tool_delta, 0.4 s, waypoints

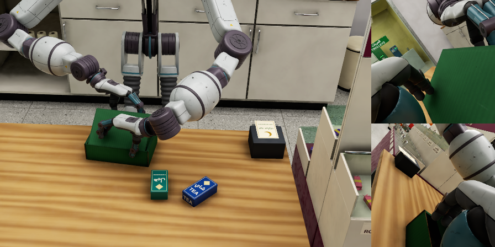R -190 1062 1537, 27 89 -36, 85 -40 -35, 92, tips 21 2 153, 30 113 154, 6 115 154. L -212 1061 1382, -37 92 15, 82 40 -41, 105, tips 22 5 153, 30 -120 155, 6 -120 154. Base. Camera 1152, 1 58 82, 100 -2 0

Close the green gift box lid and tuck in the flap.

R515491511500500499499i500500500m499500500 L508500509483505512499t505499500i500500499m500501500 B500500500
